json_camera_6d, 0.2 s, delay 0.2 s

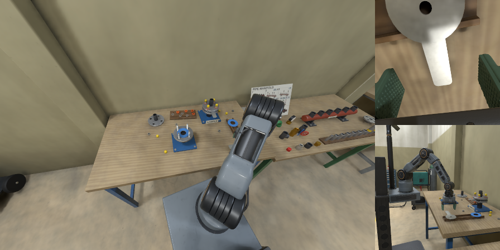R 356 118 865, 0 68 74, 16 73 -67, 92. Base. Head -21 48. Camera 1610, 0 -67 -74
{"arm": {"position": [0.356, 0.118, 0.865], "rotation": [0.986, -0.120, 0.113, 0.165, 0.726, -0.668], "gripper": 0.092}, "base": [0.000, 0.000, 0.000], "head": [-0.365, 0.833]}

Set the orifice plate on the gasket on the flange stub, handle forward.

{"arm": {"position": [0.356, 0.142, 0.893], "rotation": [0.986, -0.120, 0.113, 0.165, 0.728, -0.665], "gripper": 0.048}, "base": [0.000, 0.000, 0.000], "head": [-0.365, 0.833]}
